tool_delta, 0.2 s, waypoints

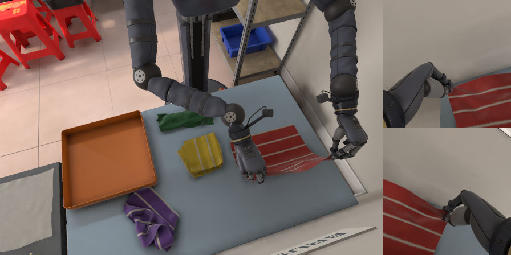R 197 716 183, 30 90 -32, 19 -38 -90, 0, tips 15 38 126, 25 50 126, 6 52 127, -10 43 56, -22 42 51. L 445 696 243, -19 86 -47, -40 37 84, 0, tips 15 -40 125, 23 -48 125, 5 -47 126, -10 -43 56, -22 -42 50. Base. Camera 847, -3 89 45, 100 3 0

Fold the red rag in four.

R500500500500500500500t501520493i497491497m499490495r500500500l500500500 L500500499500500500500t501482493i498505498m501507496r500501500l500500500 B500500500
